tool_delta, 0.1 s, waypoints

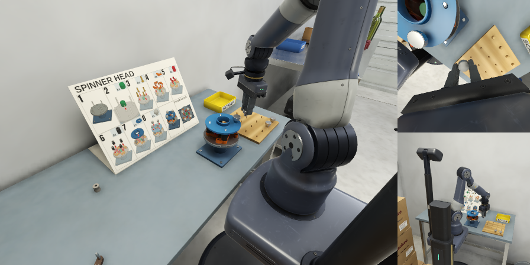R 195 374 657, 0 100 0, -37 0 93, 24. Base. Camera 1314, 2 60 80, 100 -3 0

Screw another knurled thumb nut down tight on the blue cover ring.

R518501494500500471476 B500500500
